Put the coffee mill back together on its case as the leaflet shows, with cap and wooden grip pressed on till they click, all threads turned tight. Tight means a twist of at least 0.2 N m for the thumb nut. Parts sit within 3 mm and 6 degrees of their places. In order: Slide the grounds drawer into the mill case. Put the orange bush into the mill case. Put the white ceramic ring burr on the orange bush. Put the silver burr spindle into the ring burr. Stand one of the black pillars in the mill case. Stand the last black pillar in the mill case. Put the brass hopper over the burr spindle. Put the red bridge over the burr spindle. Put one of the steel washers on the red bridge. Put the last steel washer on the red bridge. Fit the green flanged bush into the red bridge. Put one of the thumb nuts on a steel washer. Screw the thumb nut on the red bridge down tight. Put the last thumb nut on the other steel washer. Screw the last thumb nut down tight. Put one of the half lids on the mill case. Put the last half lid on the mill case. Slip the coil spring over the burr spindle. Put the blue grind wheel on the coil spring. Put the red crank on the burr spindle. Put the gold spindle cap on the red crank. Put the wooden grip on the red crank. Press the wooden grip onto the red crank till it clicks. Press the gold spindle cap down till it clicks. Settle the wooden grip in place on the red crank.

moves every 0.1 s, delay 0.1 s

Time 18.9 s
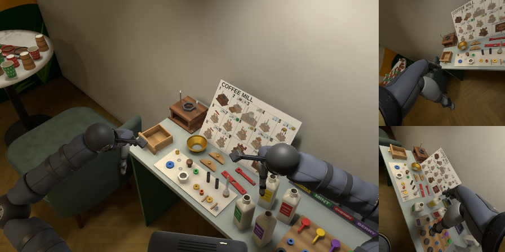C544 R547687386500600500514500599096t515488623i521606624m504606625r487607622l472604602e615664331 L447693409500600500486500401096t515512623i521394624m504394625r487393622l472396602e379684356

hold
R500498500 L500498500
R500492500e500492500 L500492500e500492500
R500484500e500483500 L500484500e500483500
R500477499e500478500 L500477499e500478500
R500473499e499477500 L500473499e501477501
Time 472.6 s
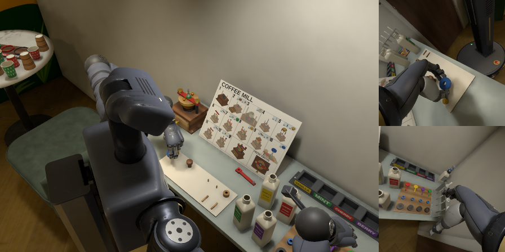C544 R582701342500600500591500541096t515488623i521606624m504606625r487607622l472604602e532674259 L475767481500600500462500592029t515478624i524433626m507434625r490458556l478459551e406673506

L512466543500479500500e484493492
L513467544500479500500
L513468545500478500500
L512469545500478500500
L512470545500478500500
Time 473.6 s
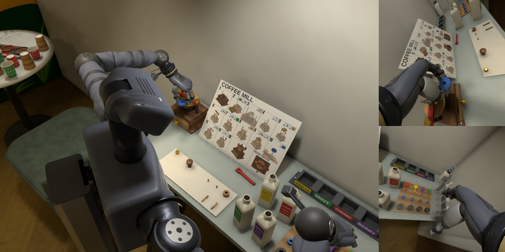C544 R582701342500600500591500541096t515488623i521606624m504606625r487607622l472604602e532674258 L488733530500600500406500535029t515478624i524433626m507434625r490457556l478458551e399669502

L512480542500480500500
L510486537500482500500
L508496528501486500500
L506504520501490500500
L503510511501494500500
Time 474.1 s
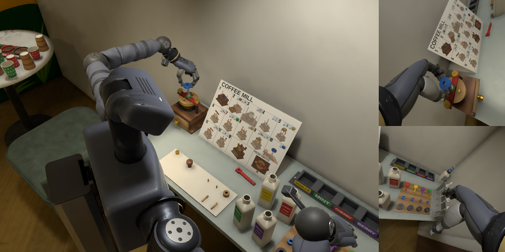C544 R582701342500600500591500541096t515488623i521606624m504606625r487607622l472604602e532674258 L493726550501600500400501504029t515478624i524433626m507434625r490457556l478458551e406671505

L500512504
L500508500
hold
L500500499
hold
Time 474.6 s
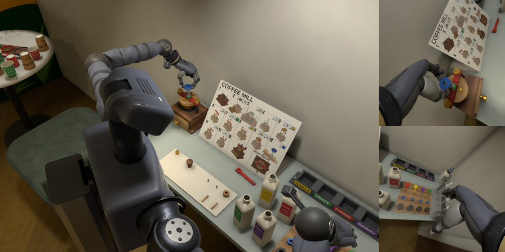C544 R582701342500600500591500541096t515488623i521606624m504606625r487607622l472604602e532674258 L493730551500600500400500500029t515478624i524433626m507434625r490457556l478458551e407672506

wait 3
L501500501500500501500
L501501501
L501502501
L500506501499500500500
L500509500
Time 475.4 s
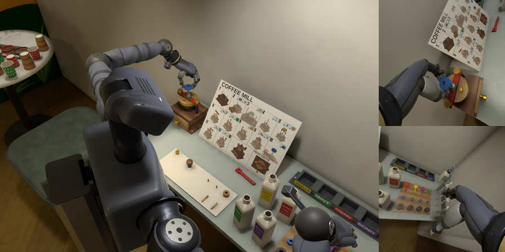C544 R582701342500600500591500541096t515488623i521606624m504606625r487607622l472604602e532674259 L493731552500600500400500500029t515478624i524433626m507434625r490457556l478458551e408672506

L500509500
L500508500
L500506500
L500503500
L500501500
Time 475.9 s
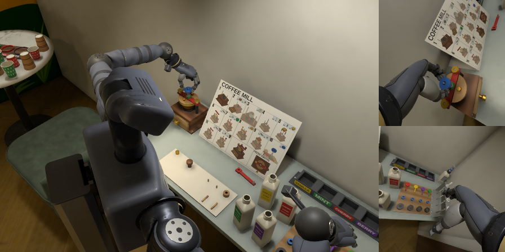C544 R582701342500600500591500541096t515488623i521606624m504606625r487607622l472604602e532674258 L493735552500600499400500500029t515478624i524433626m507434625r490457556l478458551e409673507

hold
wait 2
L500502500
L500505500
L500508500
L500509500
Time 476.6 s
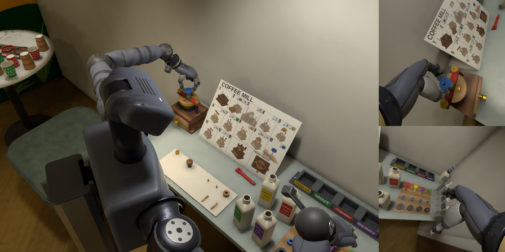C544 R582701342500600500591500541096t515488623i521606624m504606625r487607622l472604602e532674258 L494736552500600500400500500029t515478624i524433626m507434625r490457556l478458551e409673507

L500507500
L500504500
L500502499
hold
hold
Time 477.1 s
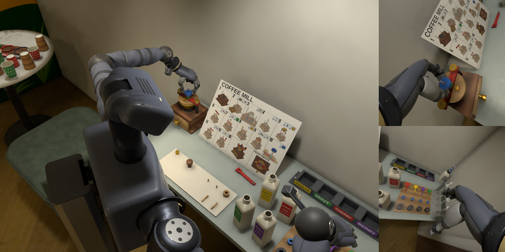C544 R582701342500600500591500541096t515488623i521606624m504606625r487607622l472604602e532674258 L494739552500600500400500500029t515478624i524433626m507434625r490457556l478458551e410673507

hold
hold
Lt501490498i499505499m500504499
Lt499500500i500501500m500501500
Lt500502500i500498500m500499500
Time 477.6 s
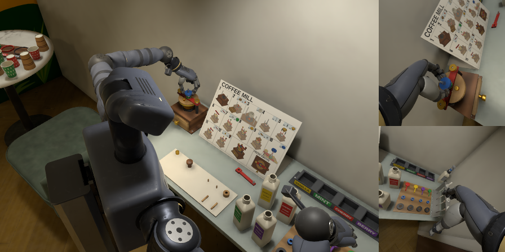C544 R582701342500600500591500541096t515488623i521606624m504606625r487607622l472604602e532674258 L494739552500600500400500500030t515478624i524433626m507434625r490457556l478458551e410673507

Lt500502500i500497500m500497500
Lt500503500i500496500m500496500
Lt500505500i500492500m500492500r500501502l500501501
Lt500503500r500503503l500501504
Lt501500500r500502506l500501503
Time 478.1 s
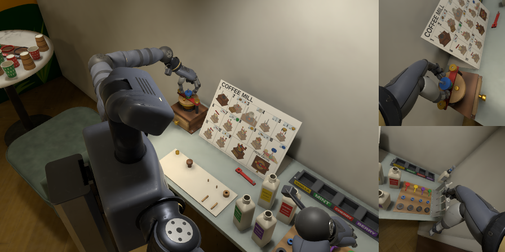C544 R582701342500600500591500541096t515488623i521606624m504606625r487607622l472604602e532674258 L494739552500600500400500500042t514484625i524426626m507427625r490458557l478459552e410673507

Lr500501504l501501505
Lm500499500r500500503
Lr500500502l500500503
Lr500500502l500500502
L500498500r500500502
L500494500r500500502
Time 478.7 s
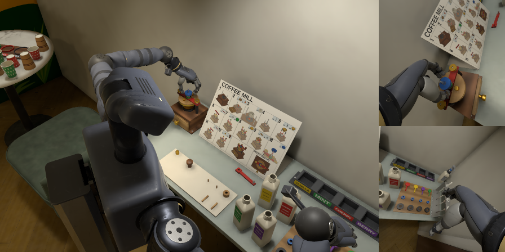C544 R582701342500600500591500541096t515488623i521606624m504606625r487607622l472604602e532674258 L494739552500600500400500500044t515483625i524423626m507424625r490460563l478460558e410673507

L500489500r500500502l501500501
L500483500r500500502
L500481500l501501501
L499484500
L500490500
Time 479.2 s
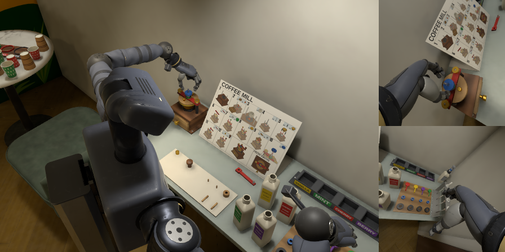C544 R582701342500600500591500541096t515488623i521606624m504606625r487607622l472604602e532674258 L494733552500600500400500500044t515483625i524423626m507424625r490460566l479461559e409672507

hold
hold
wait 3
Lt504498500i500496500m500499500
Lt529483498i501481499m500487503r500500505l500500501
Lt549461485i502460492m499461501r498490535l499500514
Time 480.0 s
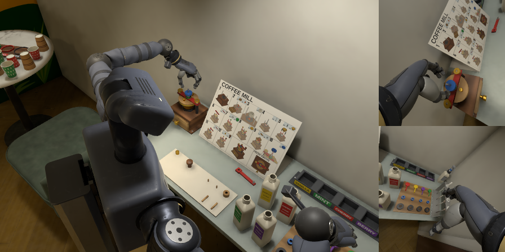C544 R582701342500600500591500541096t515488623i521606624m504606625r487607622l472604602e532674258 L494730552500600500400500500044t516482625i524423626m507424625r490460566l479461560e408672507

Lt548442468i502443475m498440488r494448554l492479540
Lt520435456i501458477m498441476r493406531l483437537
Lt494449462i500478484m498463478r494406496l479422512
Li500491492r498444477l486441489
Lt491491495i499499500m499497497l496476487
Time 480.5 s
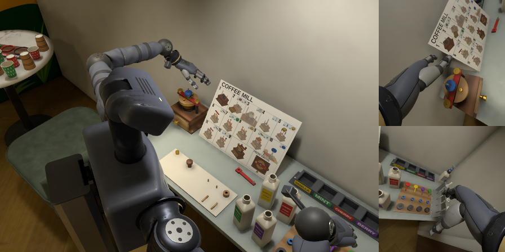C544 R582701342500600500591500541096t515488623i521606624m504606625r487607622l472604602e532674258 L494730552500600499400500500036t569408582i526362603m505352608r483375613l463406603e408672507

Lt497506506i493521517m499521514r500503502
Lt493521513i490555528m499569519r502548519l502516509
Lt482535511i493579522m501599487r506589499l511558510
Lt470543501i498569507m503581458r507590461l518576480
Lt472537493m502538456r505551445l515557462
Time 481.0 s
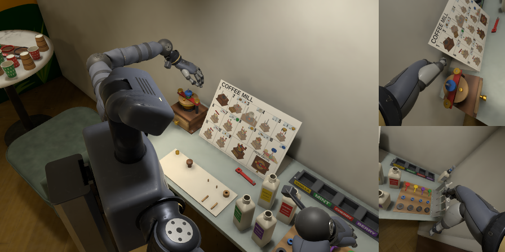C544 R582701342500600500591500541096t515488623i521606624m504606625r487607622l472604602e532674258 L494730552500600500400500500000t551417588i517410628m504418622r485409622l463404602e408672507

Lt480524493i500512498m501508478l510521462
Lt492510498i500503499m500502493
Lt497502498i500504499m500500495r500500497l501500494
L501497498t498502499m500500496l500500497
L504493494
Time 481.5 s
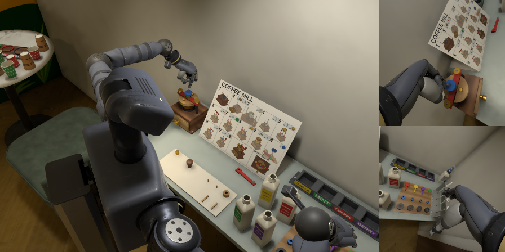C544 R582701342500600500591500541096t515488623i521606624m504606625r487607622l472604602e532674258 L494730552500600500400500500000t524454583i517450625m506457577r490460567l478461561e408672507

L509493485500499499500t499501499
L515498474499499497500t499500499
L521504465499499496500t499500499
L526510458499498495500
L528514456499498494500
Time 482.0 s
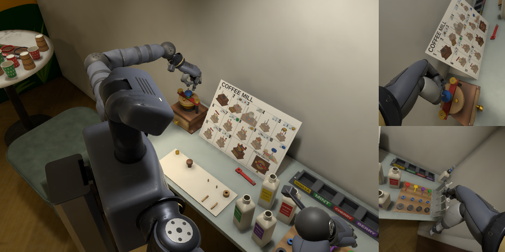C544 R582701342500600500591500541096t515488623i521606624m504606625r487607622l472604602e532674259 L500729542503600499400503499000t521456581i517452625m506456575r490460566l478461559e407671506

L527517455498498494500
L527518455498498495500
L527519455498499495500
L527519456499499495500
L527520456499498494500
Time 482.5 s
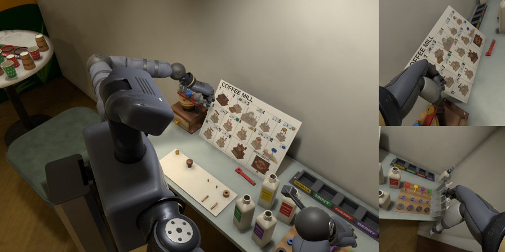C544 R582701342500600500591500541096t515488623i521606624m504606625r487607622l472604602e532674259 L515738518512599497401512495000t521456581i517452625m506456575r490460566l478461559e410673507

L527520456499498494500
L526521456499498495500e525516507
L526521457499498495500e529517506
L527521458499498494500e529523504
L526523458499498495500
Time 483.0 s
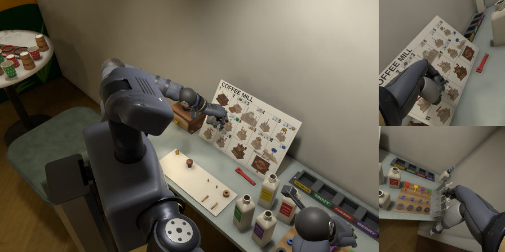C544 R582701342500600500591500541096t515488623i521606624m504606625r487607622l472604602e532674259 L530749495522597496403522492000t521456581i517452625m506456575r490460566l478461559e422681511

L526524458499498495500
L525524460499498495500
L523525464500498495500
L518525471500498496500
L512525480500499497500
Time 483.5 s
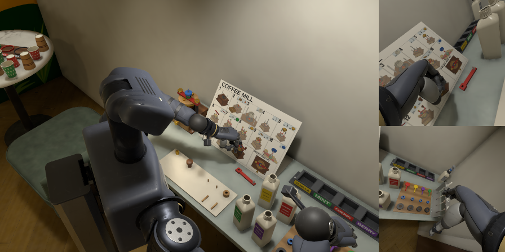C544 R582701342500600500591500541096t515488623i521606624m504606625r487607622l472604602e532674258 L544762473531595495405530488000t521456581i517452625m506456575r490460566l478461559e438701508

L507522489
L503517496500500499500
L500511499
hold
hold
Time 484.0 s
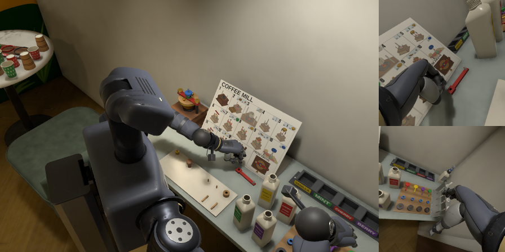C544 R582701342500600500591500541096t515488623i521606624m504606625r487607622l472604602e532674258 L548773467533594495406533487000t521456581i517452625m506456575r490460566l478461559e442711504

hold
L500500501
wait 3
L500504500
L500509501
L500513501e502504498
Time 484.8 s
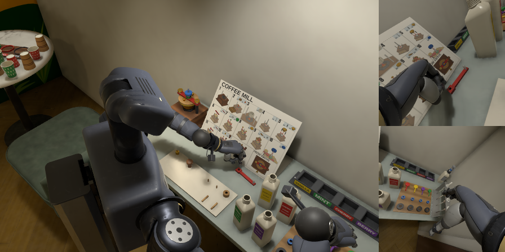C544 R582701342500600500591500541096t515488623i521606624m504606625r487607622l472604602e532674258 L548773467533594495406533487000t521456581i517452625m506456575r490460566l478461559e442711504

L500515501
L500514500
L499511499
L499506500
L499504499
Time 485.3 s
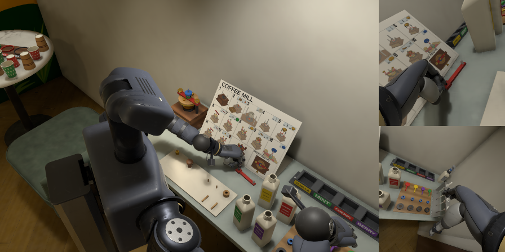C544 R582701342500600500591500541096t515488623i521606624m504606625r487607622l472604602e532674258 L548780467533594495406533487000t521456581i517452625m506456575r490460566l478461559e442714502

L497502497
L494501494
L492501492
L491501490i500502499
L491501490
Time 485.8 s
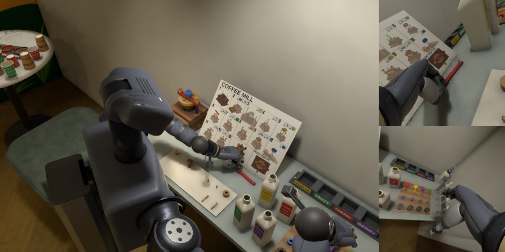C544 R582701342500600500591500541096t515488623i521606624m504606625r487607622l472604602e532674258 L546781465534594495406533487000t521456581i517451625m506456575r490460566l478461559e441716501

L492501492i500503499
L496499495i500501500
L498496497
L499488499i500499500
L500481500
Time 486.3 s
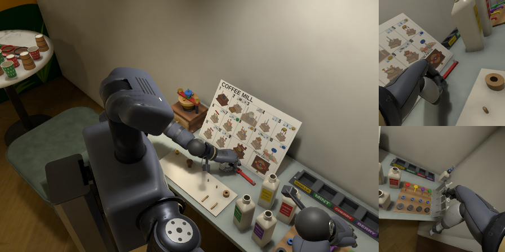C544 R582701342500600500591500541096t515488623i521606624m504606625r487607622l472604602e532674258 L543781461533594495406533487000t521456580i517453624m506456575r490460566l478461559e439716501

L500478500
L500481500i500498501
L500488500i500498501
hold
hold
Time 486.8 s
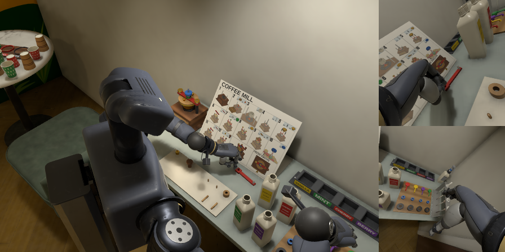C544 R582701342500600500591500541096t515488623i521606624m504606625r487607622l472604602e532674258 L543771461533594495406533487000t521456580i518453624m506456575r490460566l478461559e438712503

hold
hold
L503502502500497500500
L506504505500493500500e506506497
L511507509500487500500e510512493
L515509512500483499500e513518489
